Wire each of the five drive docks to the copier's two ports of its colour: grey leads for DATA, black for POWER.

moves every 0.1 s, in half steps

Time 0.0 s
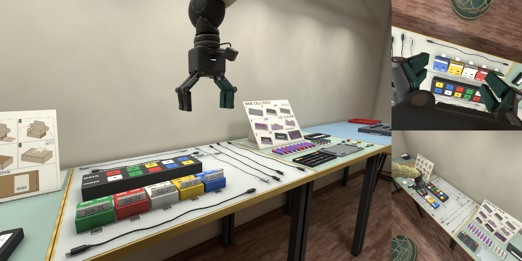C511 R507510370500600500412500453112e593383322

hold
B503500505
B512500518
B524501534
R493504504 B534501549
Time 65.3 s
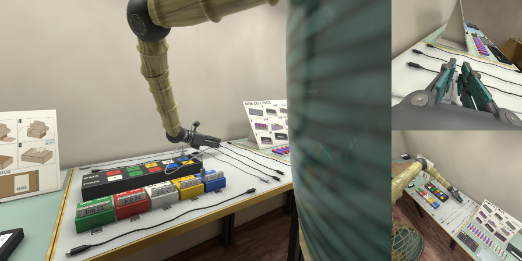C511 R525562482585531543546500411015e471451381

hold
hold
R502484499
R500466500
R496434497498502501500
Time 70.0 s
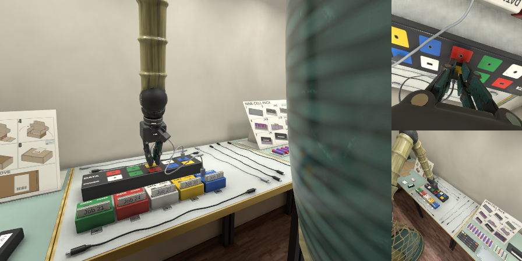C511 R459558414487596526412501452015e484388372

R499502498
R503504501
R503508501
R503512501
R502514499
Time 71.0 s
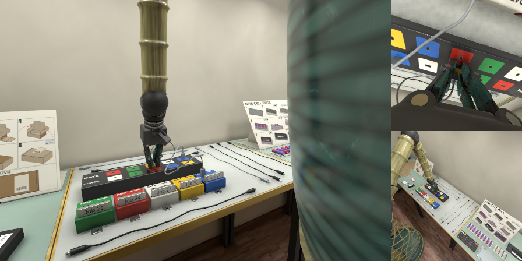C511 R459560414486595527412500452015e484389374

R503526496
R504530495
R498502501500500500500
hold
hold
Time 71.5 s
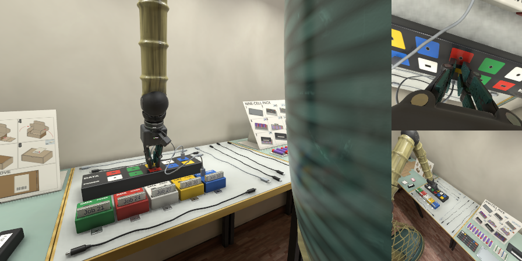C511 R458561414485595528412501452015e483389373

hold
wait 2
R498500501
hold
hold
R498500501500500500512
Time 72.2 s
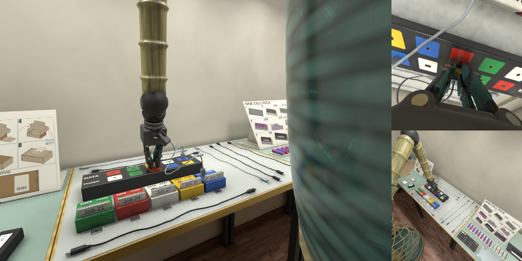C511 R458561414485595528412501452015e483390373

hold
hold
hold
R500490500497502499503
R497478499495504498500
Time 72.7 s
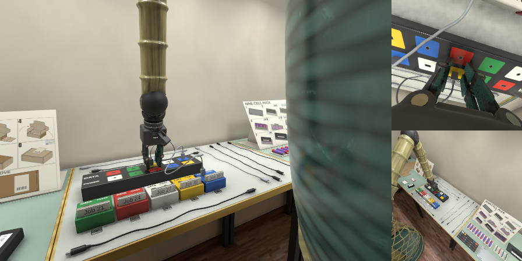C511 R458560414486595528412501453030e483389373

R487470505485514494500
R473466510471530488500
R458468516456542485500e474510464
R448474521447552486500e490528515
R452482528441554491500e510544565
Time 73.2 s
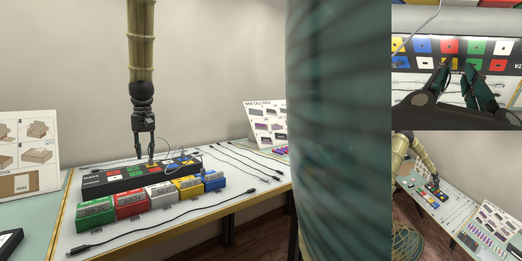C511 R450552417499600499402499481031e480390367

R453484535440556498500e530552597
R449484537439556506500e550556618
R454490536438554511500
R462494539440554519500
R467496540441556525500
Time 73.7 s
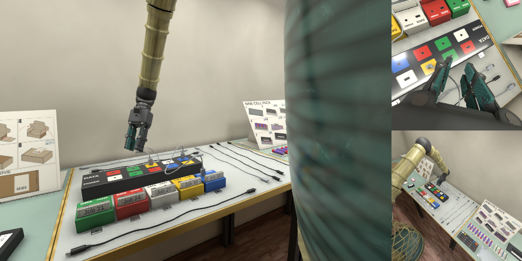C511 R439549425486587453404499527030e493405396

R471496539444556531500
R472500536447556536500
R474516532453554539500e604592600
R479544529458552541500e596612585
R487564526469542535500
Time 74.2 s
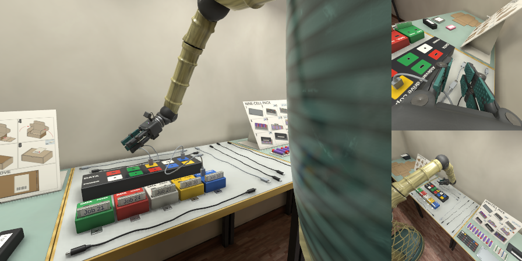C511 R431552435433544440433497574030e518428424

R493574517482526521500
R496564509492514511500
R497542499
R501522497
hold
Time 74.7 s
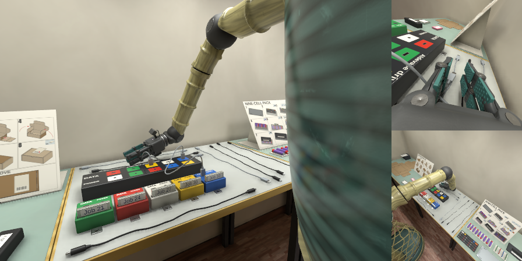C511 R430566438422531446443497582030e524446428

hold
hold
hold
hold
R500500500
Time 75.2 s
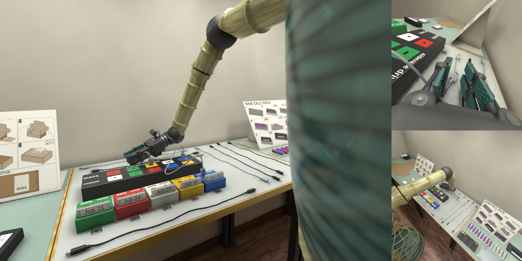C511 R430566438421531447443497582030e524446428

hold
R499500498500504500500
R499498494497514499500
R501496488497526499500
R500496484497534499500e538476516
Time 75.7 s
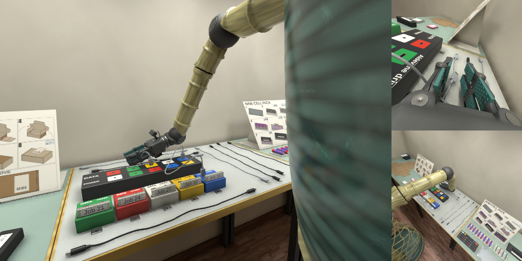C511 R430566437416531454452498587030e528444430

R500502484496532497500e535488515
R498508488496522497500e526500511
R500508496499512498500e513508507
R499504498e503500501
hold
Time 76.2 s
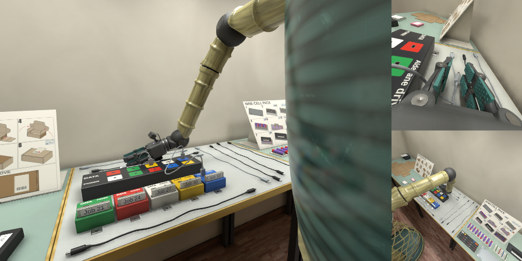C511 R429567435410531469468500595030e533443432

hold
hold
R501498502500502500491
R500498504501508497500
R501496506502510495500
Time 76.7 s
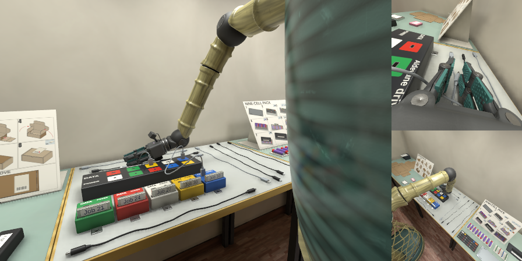C511 R429567435410531471469500595021e534443433

R504494507502512495500
R504494507502512495500
R504496507502512495500
R500498504502508495500
R498502501
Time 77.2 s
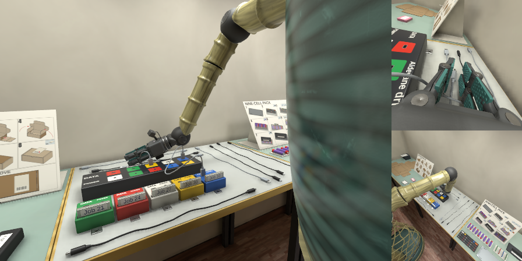C511 R430566437409536481480500598021e537439434

R495506498
R495508498
R496508497
R496508497
R496508497
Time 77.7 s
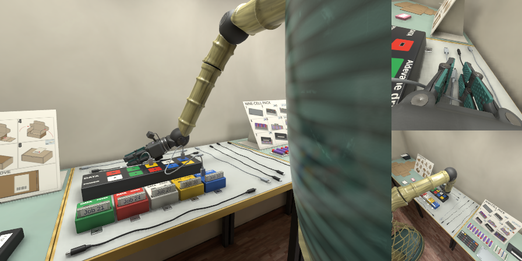C511 R429568437409537481480500598021e536441433

R496506497
R496506497
R495506498
R495508498
R495508498
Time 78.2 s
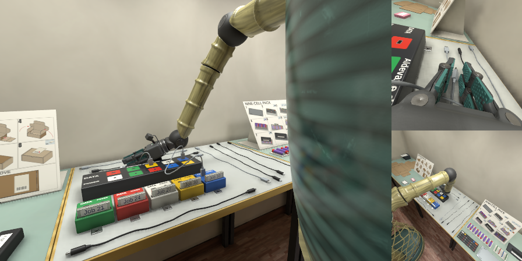C511 R428570436409537481480500598021e535443433

R495508498
R495508498
R500500500
hold
hold
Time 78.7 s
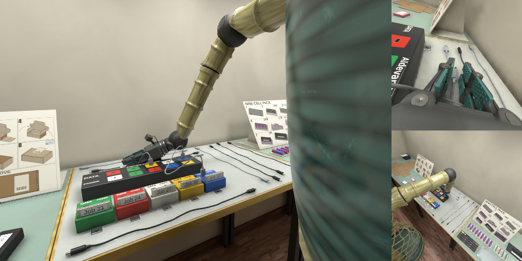C511 R427571437409537481480500598021e534444433

R501500497
hold
hold
hold
R500498500500500500479
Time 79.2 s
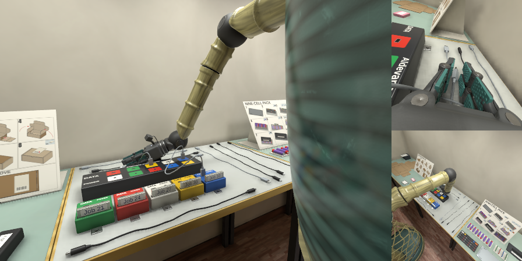C511 R427571436409537481480500598021e534444433

hold
hold
hold
hold
hold
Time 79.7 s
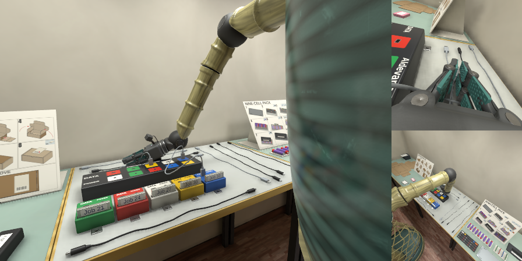C511 R427571437409537481480500598008e534444433

R499500498500500500510
R499500498500500500504
hold
hold
hold
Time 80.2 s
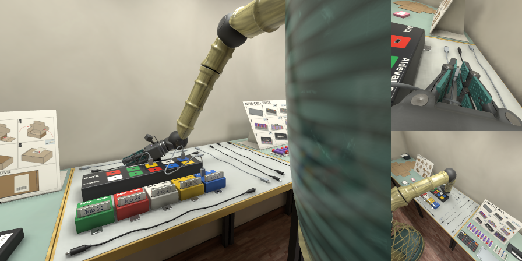C511 R427571436409537481480500598012e534444433

hold
R500500500500500500488
hold
hold
hold
R502494499
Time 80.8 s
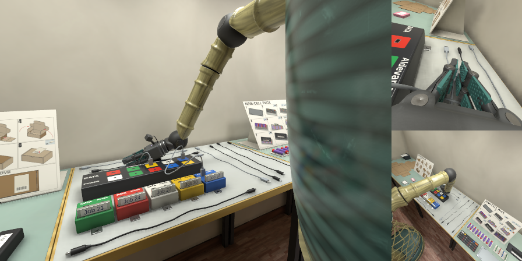C511 R427571437409537481480500598008e534444433

R502486499
R500470500
R497452499
R499454498
R501478497
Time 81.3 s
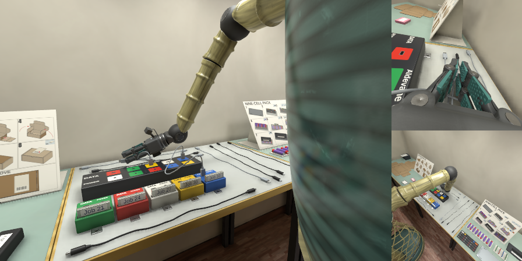C511 R428563436409537482480500598008e537437433

hold
hold
hold
R499498498
R497490499
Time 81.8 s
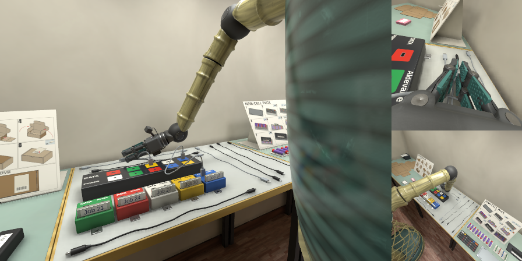C511 R428562437409537481480500598008e537437433

R496476502
R477468512500494500500
R443470529500486500500e439492476
R419492539500480500500e409514463
R415522541500480500500
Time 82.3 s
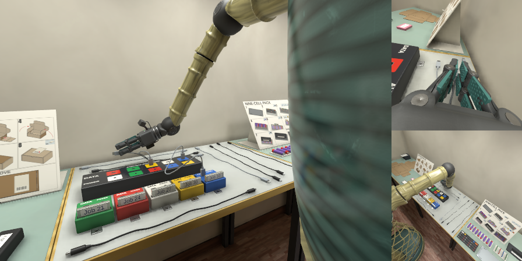C511 R420556441411537475473501596008e527435429

R438546532500486500500
R468562517500494500500
R490558507
R498542501
R500520500
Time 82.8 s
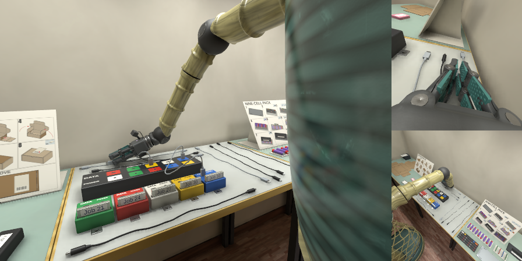C511 R409569447414537466464501593008e516452424

hold
R502500499
hold
hold
R499500498501500502510
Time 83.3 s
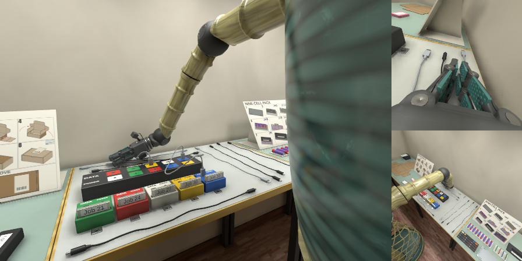C511 R409571447413537467465501593008e516453424

R499498498501500502509
hold
hold
hold
R500500500499500503500
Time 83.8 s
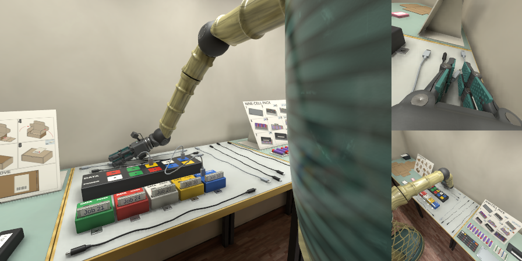C511 R409571447413537467465500594018e516453425

R503498501498500505500
R503498501498500508500
R503498501497500506500
R500498500497500504500
R499496498499500503500
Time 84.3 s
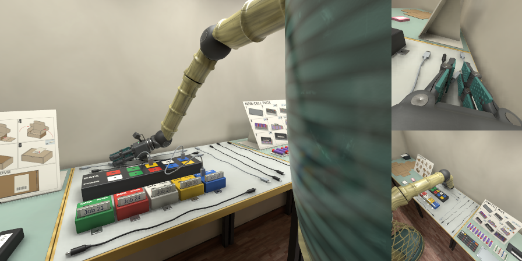C511 R409571447411532466465501593017e518456425

hold
R499500498
hold
hold
hold
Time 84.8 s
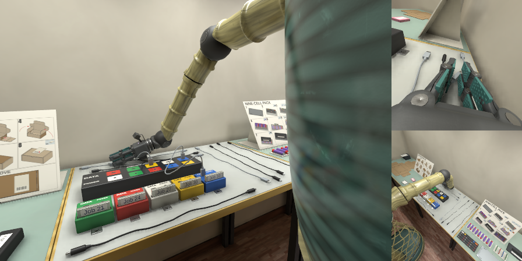C511 R409571447411531466465500593017e518456425

hold
hold
R501498497500508500500
R501498497500520500500
R501498497501538502500e544482522
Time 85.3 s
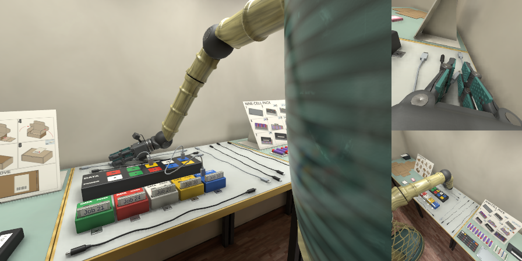C511 R409570447408531476475500597017e521455427

R503500496501548502500
R503500494500544500500
R502500495499534498500
R502500495500522500500
R500500496500512500500
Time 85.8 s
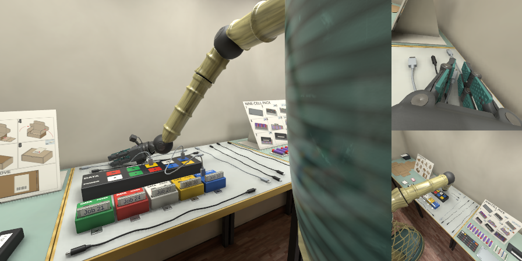C511 R409570446405531506506500600017e531454432

hold
R500500500500502500500
R500500500
hold
hold
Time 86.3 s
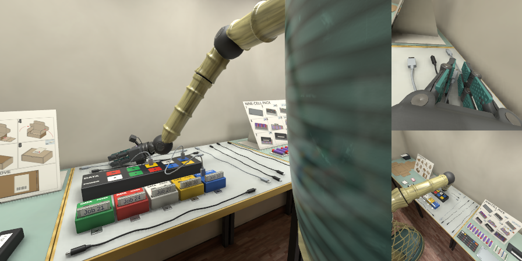C511 R409570446405531507508500600017e531454432

hold
hold
hold
R500498500500504500500
R500498500500510500500
R501498502500516500500
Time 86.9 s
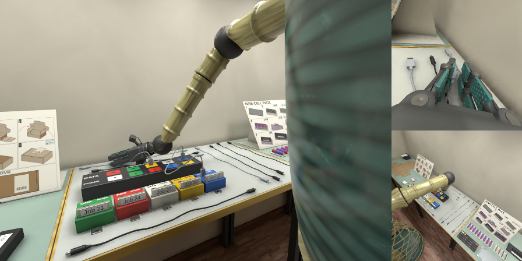C511 R409570446405531511511500599017e531454432

R501500502500518500500
R500500500500516500500
R500500500500510500500
R500498500500506500500
hold
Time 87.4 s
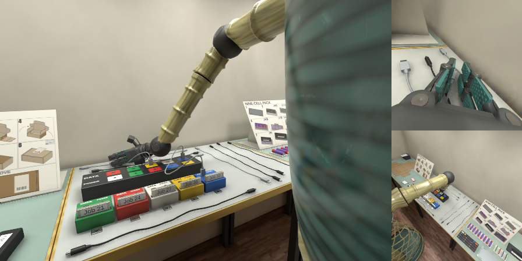C511 R409570446407531521523500597017e530454431

hold
hold
hold
R501500497
R503500494
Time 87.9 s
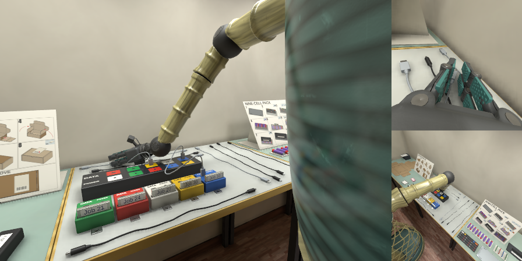C511 R409570446407531522523500597017e530453431

R502502492
R498504496
R493506499
R494508501
R494508501
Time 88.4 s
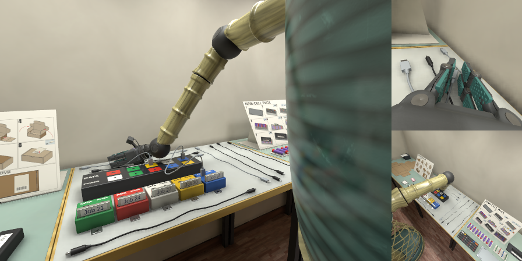C511 R409571446407530522523500597017e529454431

R500500500
R502500499
hold
hold
hold
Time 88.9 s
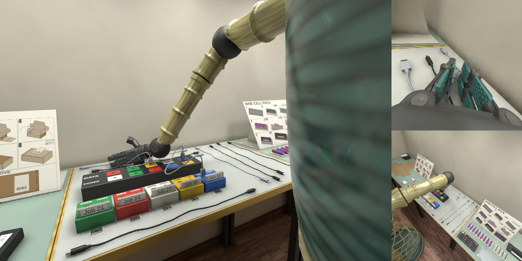C511 R409571446407531522523500597017e529454431

hold
hold
R502500499500500500483
hold
hold
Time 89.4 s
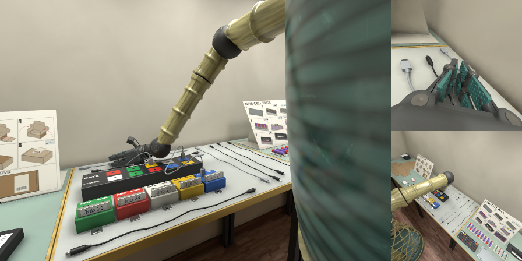C511 R409571446407531522523500597008e530454431

hold
R499498498
R499490498
R500478500
R500460500
R500450500
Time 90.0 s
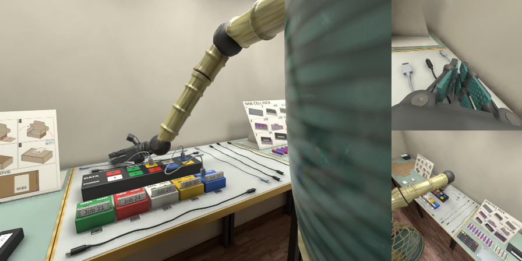C511 R409567446407531522523500597008e531451432

R497464499
hold
R499500498
hold
hold
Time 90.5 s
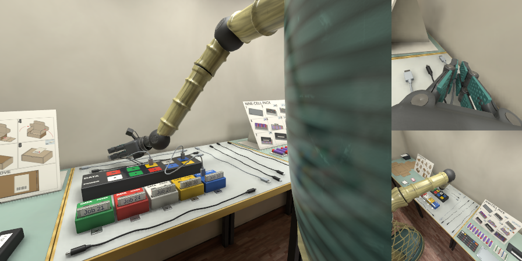C511 R409562446407531522523500597008e532447432

R500484500
R502464499500498500500
R506432494500494496500
R517404489499490489500
R534394475497478477500
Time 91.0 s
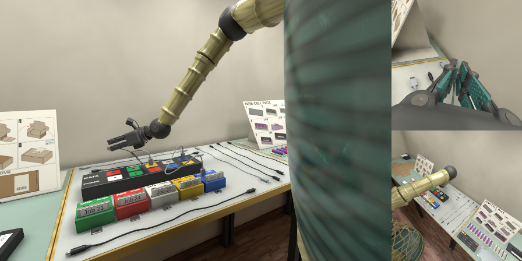C511 R411550445408534518519500598008e537435433

R549402460496466468500
R551436461498466467500
R545472466498472471500
R536494467499476473500e604550532
R533498468501478477500e624598540
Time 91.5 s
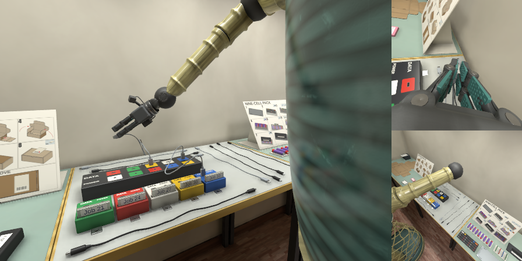C511 R421535435417555496496500600008e558422436

R539496475502480478500e610600531
R539496476504482478500e573570517
R548500458506476469500e540524506
R568502436511468458500e512476498
R585502418517464448500
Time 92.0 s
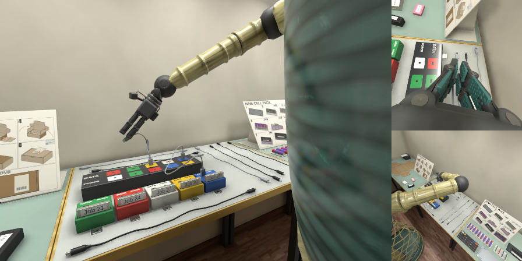C511 R433535427435574484476499597008e575433440

R596504414521466443500
R598510413525472441500
R597512415527480440500
R599514419528490442500
R602516420529496444500
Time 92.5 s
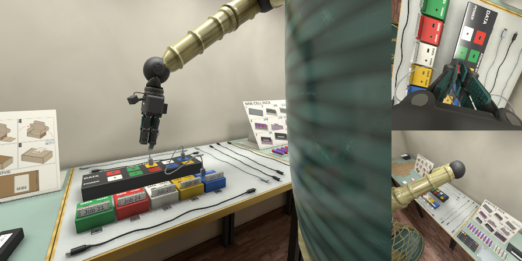C511 R461538402488599494452499588008e561411434

R596530425529500448500
R586554435526500452500
R565570451519500464500
R539572472511500478500
R520560487506500490500
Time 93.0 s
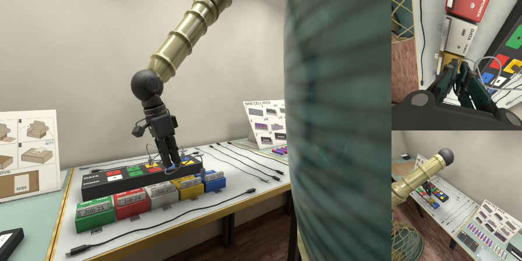C511 R480551387523596513451500587008e533407424

R509540495
R502520499
R499506498
hold
hold
